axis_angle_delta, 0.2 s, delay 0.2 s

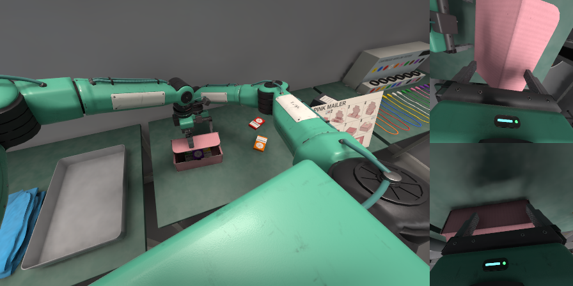R 649 -238 61, -37 8 -93, -22 -97 0, 110. L 552 -146 195, -1 0 -100, -98 22 1, 110. Base. Head -29 52. Camera 123 -38 683, 54 -30 -79, -48 -88 0

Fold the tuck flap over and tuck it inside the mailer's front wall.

right position: -0.7 0.0 -0.6; rotation: 0.26 0.82 -0.51 4.5
left position: 0.4 0.0 -0.2; rotation: -0.25 -0.63 -0.74 0.6; gripper: 11.0
